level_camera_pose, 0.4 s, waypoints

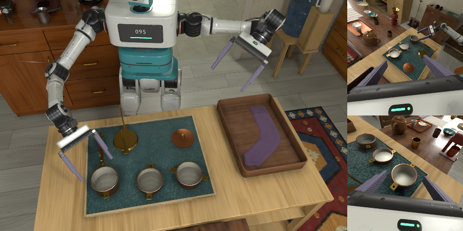R -305 974 549, 54 66 -53, -70 0 -71, 128. L 211 704 781, -60 64 -48, -77 -29 57, 128. Base. Camera 1086, 0 77 64, 100 0 0
R424744387554566447430500429128 L553676445440564452423471557128 B500500500

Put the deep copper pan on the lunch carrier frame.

R431756381555566448431500427128
